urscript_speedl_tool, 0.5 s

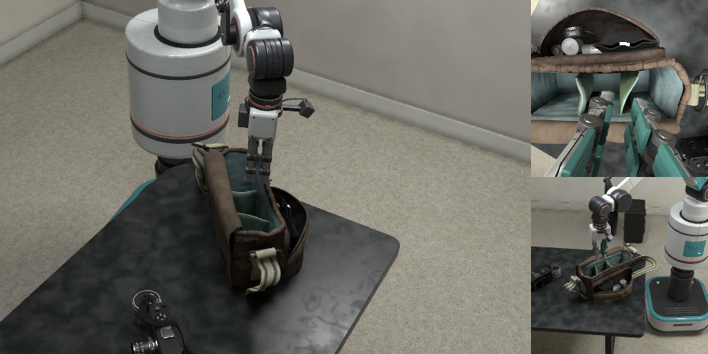R 32 955 1235, -4 100 -1, -6 -1 -100, 20. Camera 1204, 3 62 78, 100 -5 0

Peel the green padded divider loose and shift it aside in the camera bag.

speedl(in_tool([-0.013, 0.022, 0.011, 0.02, 0.08, 0.30]), a=5)
rq_move(213)
